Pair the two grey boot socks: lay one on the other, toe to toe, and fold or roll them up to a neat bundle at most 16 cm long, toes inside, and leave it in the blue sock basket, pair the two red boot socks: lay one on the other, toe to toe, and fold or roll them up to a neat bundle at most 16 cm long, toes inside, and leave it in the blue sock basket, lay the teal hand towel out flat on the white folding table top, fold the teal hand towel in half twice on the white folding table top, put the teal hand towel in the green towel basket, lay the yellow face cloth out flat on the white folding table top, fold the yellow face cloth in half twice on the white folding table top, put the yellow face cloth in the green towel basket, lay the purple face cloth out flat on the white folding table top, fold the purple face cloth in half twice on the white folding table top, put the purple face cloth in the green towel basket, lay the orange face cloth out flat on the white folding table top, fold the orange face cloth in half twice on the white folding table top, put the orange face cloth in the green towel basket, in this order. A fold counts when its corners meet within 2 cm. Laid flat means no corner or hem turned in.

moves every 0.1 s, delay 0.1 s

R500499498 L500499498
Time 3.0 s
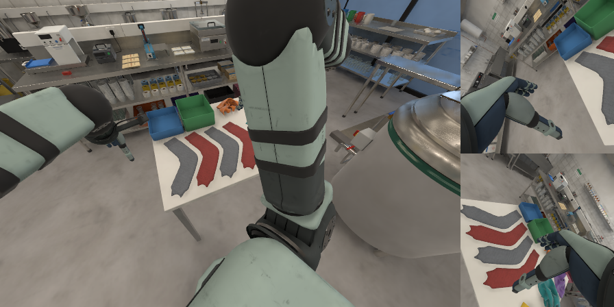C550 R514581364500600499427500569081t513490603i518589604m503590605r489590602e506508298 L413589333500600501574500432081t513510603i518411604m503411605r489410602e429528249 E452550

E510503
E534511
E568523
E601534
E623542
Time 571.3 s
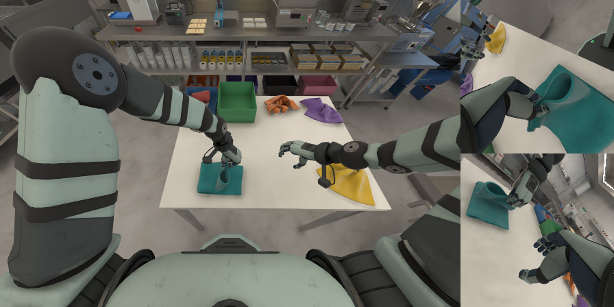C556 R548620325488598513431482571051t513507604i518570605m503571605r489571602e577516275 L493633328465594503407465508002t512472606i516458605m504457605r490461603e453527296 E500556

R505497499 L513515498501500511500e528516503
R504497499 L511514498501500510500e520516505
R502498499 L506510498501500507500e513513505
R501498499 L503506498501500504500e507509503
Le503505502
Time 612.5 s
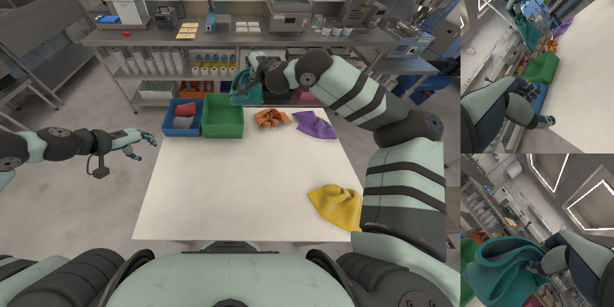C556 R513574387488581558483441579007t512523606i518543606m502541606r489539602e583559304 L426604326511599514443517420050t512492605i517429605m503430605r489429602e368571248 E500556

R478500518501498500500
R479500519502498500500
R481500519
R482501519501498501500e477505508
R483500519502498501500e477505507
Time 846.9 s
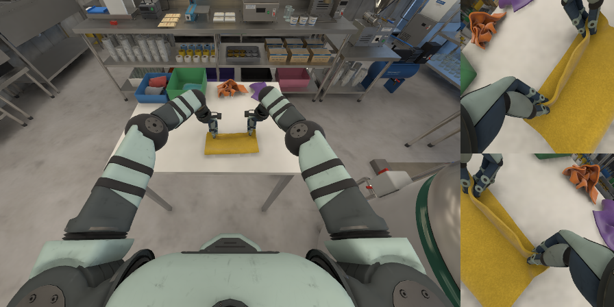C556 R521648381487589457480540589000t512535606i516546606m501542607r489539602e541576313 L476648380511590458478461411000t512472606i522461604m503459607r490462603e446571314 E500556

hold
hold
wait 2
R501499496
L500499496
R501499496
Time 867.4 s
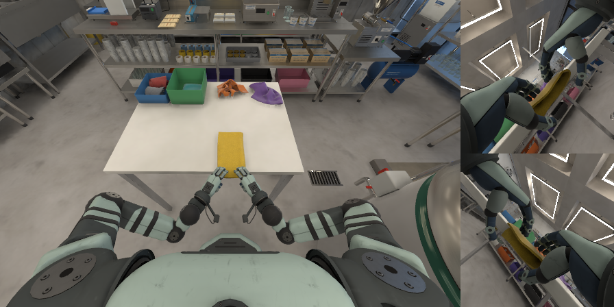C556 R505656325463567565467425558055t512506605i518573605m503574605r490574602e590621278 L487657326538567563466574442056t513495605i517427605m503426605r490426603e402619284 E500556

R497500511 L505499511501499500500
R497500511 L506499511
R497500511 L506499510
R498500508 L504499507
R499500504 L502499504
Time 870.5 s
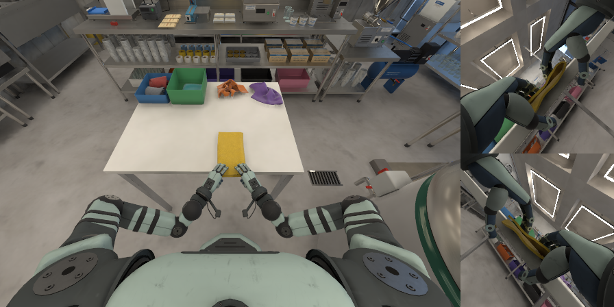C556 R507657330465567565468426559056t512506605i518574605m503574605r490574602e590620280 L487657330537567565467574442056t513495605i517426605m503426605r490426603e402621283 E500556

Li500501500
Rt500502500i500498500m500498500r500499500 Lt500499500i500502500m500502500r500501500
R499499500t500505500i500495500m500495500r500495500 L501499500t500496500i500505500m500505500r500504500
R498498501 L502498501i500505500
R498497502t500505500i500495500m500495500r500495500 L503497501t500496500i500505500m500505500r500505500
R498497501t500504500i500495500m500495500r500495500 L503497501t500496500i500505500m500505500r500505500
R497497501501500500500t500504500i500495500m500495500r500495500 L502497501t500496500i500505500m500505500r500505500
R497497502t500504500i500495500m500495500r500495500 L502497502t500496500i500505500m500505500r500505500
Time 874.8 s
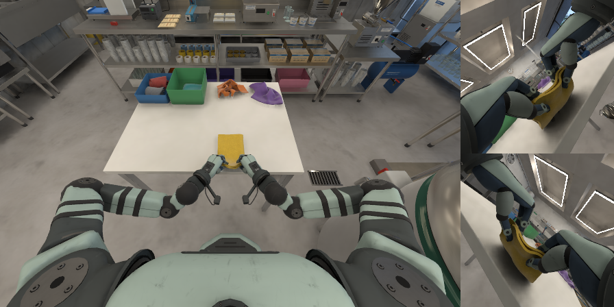C556 R505638334464579550468440573002t512530605i514545606m502544606r489538602e597602287 L488638334537579549466560428002t515470605i522457606m504456607r489461602e394603290 E500556

R500485516486500500500e503444515 L499486516486500501500e496442514
R501488517485500500500e496448515 L498489518485500501500e505445515
R501492518484500500500 L497493519485500501500m500510495e509459512
R501494519484500499500 L497494518484500501500e510470510
R500496519484500499500 L498496518484500501500e512478511
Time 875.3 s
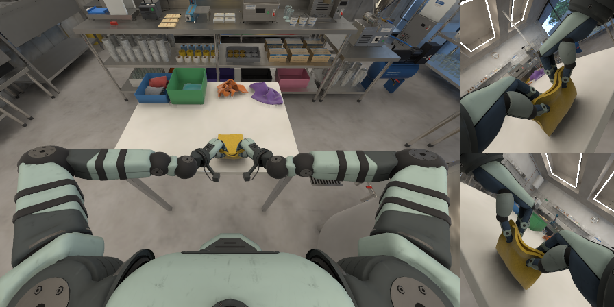C556 R505630343463588529468459586002t511530605i514545606m502543606r489538602e598577294 L488630343537589528466541415002t515471606i521458606m504456607r489461602e394576297 E500556

R500496518485500499500 L499496519485499501500e514482510
R500497519485500499500 L499497519485499501500e513487508
R500497520485500499500 L499497520485500501500
R499498520486500500500 L499498520486500501500
R499499521486500500500 L499499520486500500500
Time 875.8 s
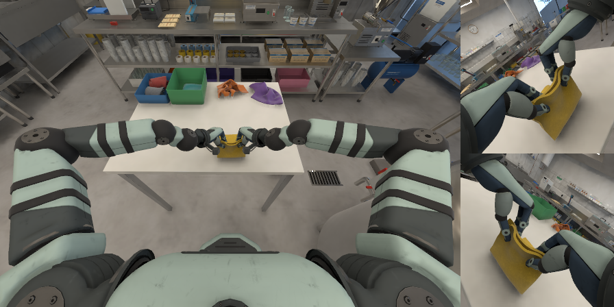C556 R505629353464593503468484594002t511529605i514544606m502543606r489538602e591567299 L488629353536593503466516407001t514471606i521458606m504457607r489461602e400568302 E500556

R500501522486500500500 L499501522485500500500t501474490
R500505523486500499500 L499505523485500500500
R500510524486500499500 L500510523486500501500
R500514523486500500500 L500514523486500501500m500510495
R500516521487500500500 L500516521487500500500
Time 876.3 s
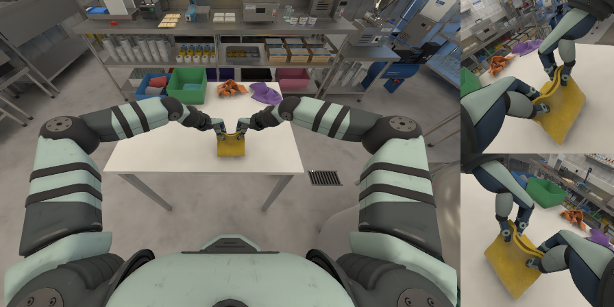C556 R505631364464591479468510594002t511529605i514544606m502543605r489538602e579565306 L487631364536591478466491406001t514471606i521458606m504457607r489461602e411566308 E500556

R500516519489500500500 L499517519488500500500i495514494
R500516516491500500500i502485494 L499517515490500500500t501473489m503509496
R500516513492501499500 L499515512493500500500
R500512508495501499500 L499513508495500500500i499515493
R500507504497500500500 L499508505497500500500
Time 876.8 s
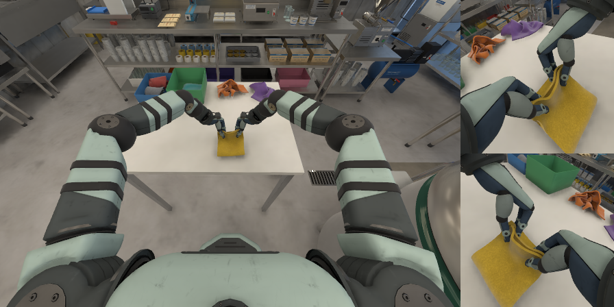C556 R505640373463584460469529590001t513529606i519543606m502542605r489538602e562570311 L487640373536584460466471410000t512471606i516457606m502458606r489461602e428570313 E500556

R501503501t501526490m501492497 L500503501
hold
hold
Ri496485493m502492496
Rt501526489
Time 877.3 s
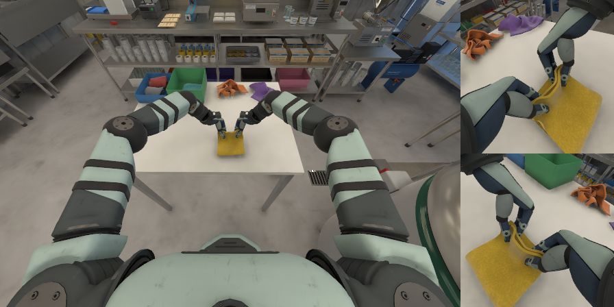C556 R505643375463583458469532590000t514530606i520543606m501542606r489538602e558572312 L487642375536583457466469411000t513470606i518457606m503458607r489461602e432572314 E500556

hold
Ri498483493
R500499497 L499499497
hold
hold
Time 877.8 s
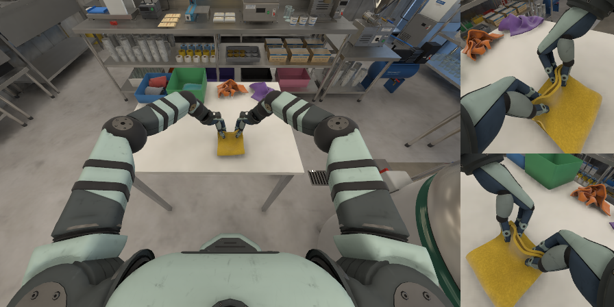C556 R505643374463583458469531590000t514530606i519543606m501541606r489538602e558572312 L487642375536583457466469411000t513470606i518457606m503458607r489461602e432572313 E500556

hold
R501500499 L500500499499500500500
R501501500 L500501500
R500502501499500500500 L500503502
R500502503 L500503503499500500500
R500503504499500500500 L500504504498500500500
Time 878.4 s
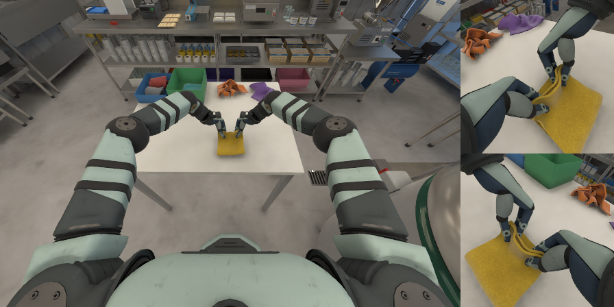C556 R505643375463583458469532589000t514530606i520543606m501541606r489538602e557573313 L487643376536583457466468411000t513470606i518457606m503458607r489461602e434573314 E500556

R500504503499500500500 L500504504
R500504503499500500500 L500504503499499500500
R500503502 L501503503499499500500
R500501501499500500500 L500502502
R500500500 L501501500
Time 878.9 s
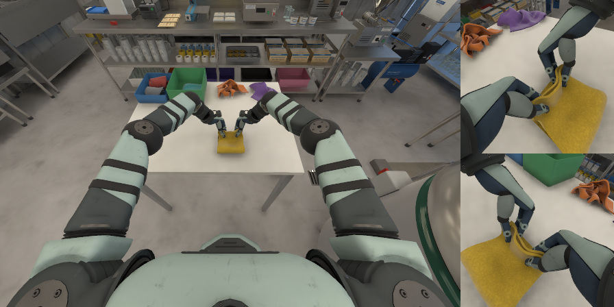C556 R505645378463582456469534589000t514530606i520543606m501541606r489538602e551575313 L487645379536582455467466412000t513470606i518457606m503458607r489461602e442576314 E500556

hold
hold
hold
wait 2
R501499496 L499499496
hold
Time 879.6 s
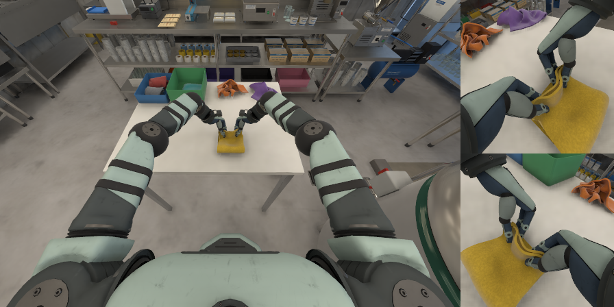C556 R504646379463581455469534589000t514530606i520543606m501541606r489538602e548576313 L488646379536582455467466412000t513470606i518457606m503458607r489461602e444577314 E500556

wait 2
Ri496485493 Lt502474489i498515493
Rt500518493i497491496m502497497r500505501 Lt501482493i499509496m501504497r500496501
Rt499504497i499504499m502507499r500509500 Lt500496497i500495500m500492499r499487501
Rt499493499i498512500m501513500r499517500 Lt500507499i499487501m500485501r500486500
Rt499491499i499513499m501512499r500512500 Lt499509499i499487499m500486499r500484501
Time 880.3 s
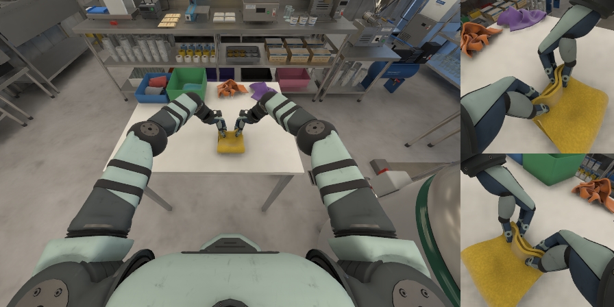C556 R505646378463582455469534589001t513531605i519545606m502543605r489542603e549576313 L488646379536582455467466412002t513470605i519455606m503456606r489457603e444577314 E500556

Rt499489500i498512499m501512500r501508500 Lt500510500i499489499r501492500
Rt500495500i499505500m501505500r501505500 Lt500505500i500496499m500497499r500495500
Rt500499500i500501500 Lt500501500r500499499
Ri501498500m500499500 Li500501500m500501500
Li500501500
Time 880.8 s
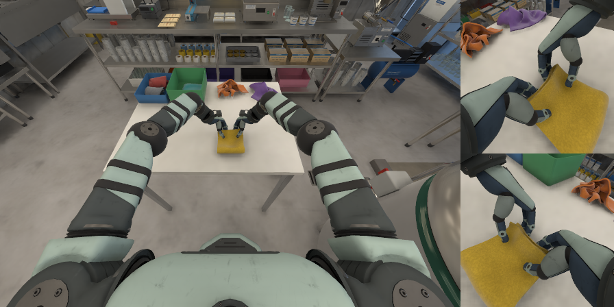C556 R505646378463582455469534589024t513521604i517558605m504557605r490556602e549576313 L488646379536582455467466412024t513479604i518442605m503442606r489443602e443577314 E500556

Ri500499500
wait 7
Rt500496500i500504500m500504500r500504500 Lt500504500i500496500m500496500r500496500
R500499498t500493500i500507500m500507500r500508500 L499498497t500507500i500493500m500493500r500492500
R501498498t500490500i500510500m500510500r500510500 Lt500510500i500490500m500490500r500490500
R501498498t500489500i500511500m500511500r500511500 L499498498t500511500i500489500m500489500r500489500
Rt500491500m500509500r500508500 L499498498t500509500m500491500r500492500
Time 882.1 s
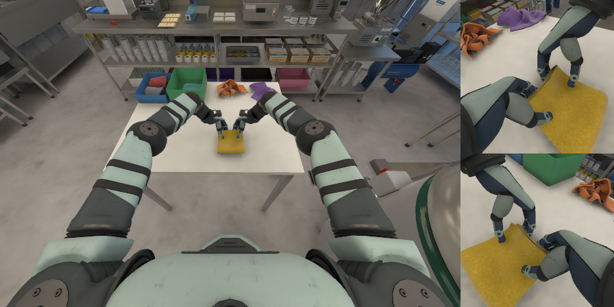C556 R505645378463582455469534589038t512515604i518565605m504565605r490565602e549576313 L487646379536582455467466412038t512486604i518435605m503435606r489435602e443577314 E500556

R501498498i500505500 Li500495500
L499498497
R501498498 L499497497r500499500
R501498498 L499497498
L499498498
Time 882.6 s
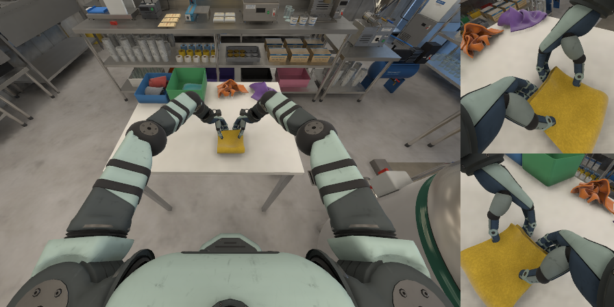C556 R505645379463581455469535589052t512507604i518571605m504572605r490571602e549576313 L487645379536582455467466412052t512493604i518429605m503428605r489428602e443576314 E500556

R501498498 L499498497
L499498497
hold
hold
hold
R501497499 L500498499
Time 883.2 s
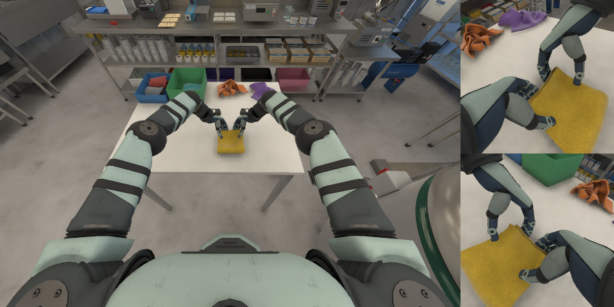C556 R505645379463582455469534589052t512507604i518571605m504572605r490571602e548576313 L487644380536582455467466412052t512493604i518429605m503428605r489428602e443576314 E500556

R501495500 L499496500e515507499
R502492502501500500500e489503500 L498492502e514504499
R503489503503500500500e493500500 L497489502502500500500e506500500
R503485501506500500500e511492500 L496485501506500500500e486491501
R504481500510500500500 L495481499510501500500
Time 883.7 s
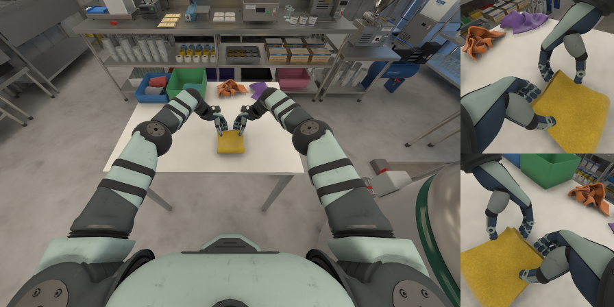C556 R506642381463582457469533589052t512507604i518571605m504572605r490571602e546575313 L486642381536582455467466412052t512493604i518429605m503428605r489428602e446576314 E500556

R505482499512498499500 L496481498512502501500
R505486498512496498500 L496486497512504502500
R505491498510494497500 L496491497511506503500
R506494498510493496500 L495493498510508504500
R506495498510491496500 L495495498510509504500
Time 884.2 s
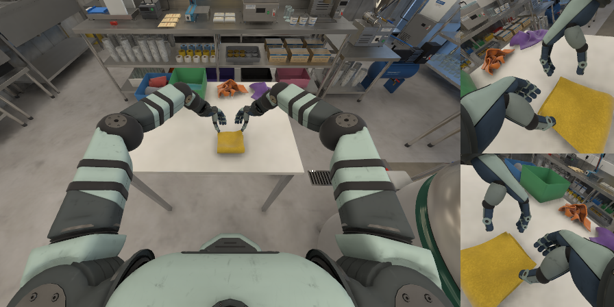C556 R509634382468590471465516592052t512507604i518571605m504572605r490572602e561569312 L484635382531590470462483409052t512493604i518429605m503428605r489428602e430570313 E500556

R507495497509491496500 L495496497509509504500
R507495496509491495500 L494495496509509504500
R508496496509491495500 L493495496510509505500
R508496496510491495500 L493497496510509505500
R508497495510491495500 L493497496509509504500
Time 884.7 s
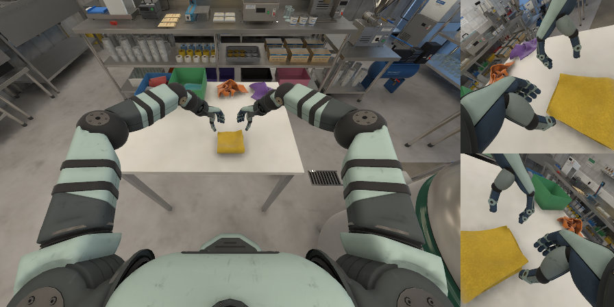C556 R513633382480596483451505587052t512507604i518571605m504572605r490572602e568565310 L481633382520596483448495414052t512493604i518429605m503428605r489428602e424566312 E500556

R508498495510491496500 L493497496509509504500
R508498495509491496500 L493498495510509505500
R508498495509491495500 L494498495510509505500
R507498495509491495500 L494498496510509504500
R507499496509491497500 L493499496509509502500
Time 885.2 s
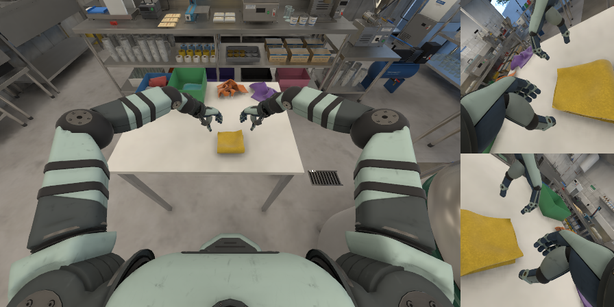C556 R517632380490599498437495577052t512507604i518571605m504572605r490572602e574563307 L477632381510599498435504424052t512493604i518429605m503428605r489428602e417563309 E500556

R507500496508490500500e512507496 L494500496507510500500e488507496
R507501497507489503500 L493501496506511498500
R506503497505489505500 L494503497505511495500
R506504497504489506500 L494504497505511494500
R506505496504488506500 L494505497504511494500
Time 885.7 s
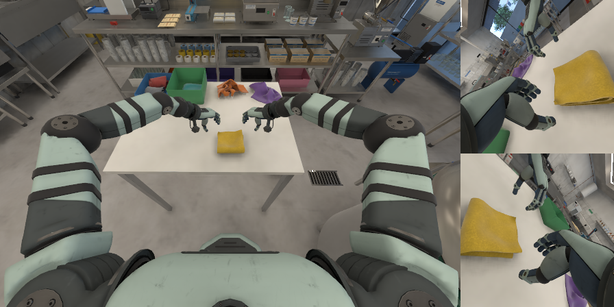C556 R520632380488599510424485563052t512507604i518571605m504572605r490572602e581565305 L474632380512599509422515439052t512493604i518429605m503428605r489428602e410566307 E500556

R506505496504489506500 L494505497504511494500
R505505497504491505500 L495505497503509494500
R503504498503494503500 L497504497502506496500
R501502498501496502500 L498502498502504498500
R501500498
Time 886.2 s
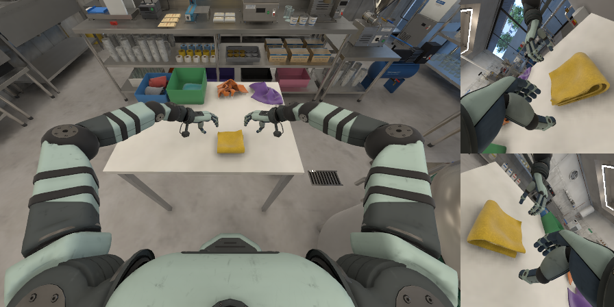C556 R523635379477596513416474548052t512507604i518571605m504572605r490572602e585570303 L471635379523597512415526454052t512493604i518429605m503428605r489428602e406571305 E500556

hold
hold
hold
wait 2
R499499500 L501499500
R499499501 L501499501
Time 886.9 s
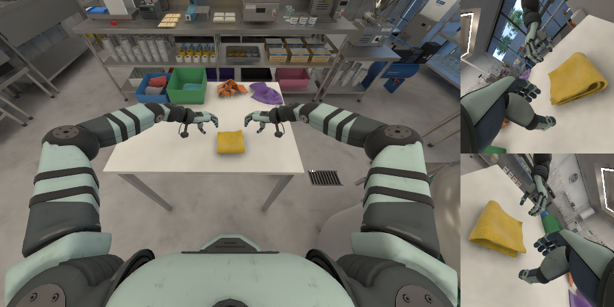C556 R523635379476596513416473546052t512507604i518571605m504572605r490572602e585570303 L471635379524596513415527456052t512493604i518429605m503428605r489428602e406571305 E500556

hold
hold
hold
R499499498500501500500t500497500i500503500m500503500r500503500
R497498499499503499500t500496500i500504500m500504500r500505500
R494496501498507497500
